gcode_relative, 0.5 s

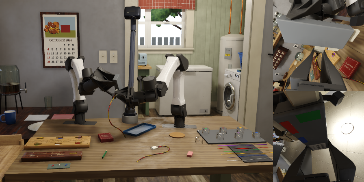R 291 -34 303, 49 75 44, -81 21 54, 44. L 307 -26 237, -1 -99 -12, -46 11 -88, 22. Camera 1764 222 537, -98 -10 -19, -10 99 0

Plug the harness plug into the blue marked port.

T1 G91 G1 X-0.3 Y-0.6 Z1.9 A-0.2 B-1.5 C-0.4 S34.4
T2 G91 G1 X0.2 Y-0.5 Z1.6 A0.1 B2.8 C0.2 S12.4
